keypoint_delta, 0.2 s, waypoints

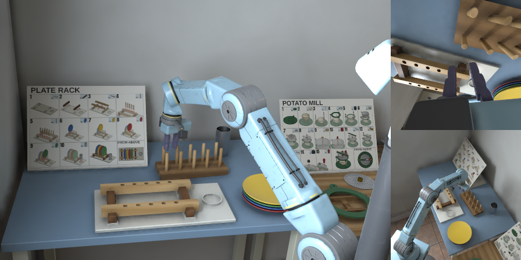R -51 649 1326, -8 100 -2, 76 7 64, 23. Camera 1638, 3 40 92, 100 -6 0

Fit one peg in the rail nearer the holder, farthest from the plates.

R491495511506502508513498499
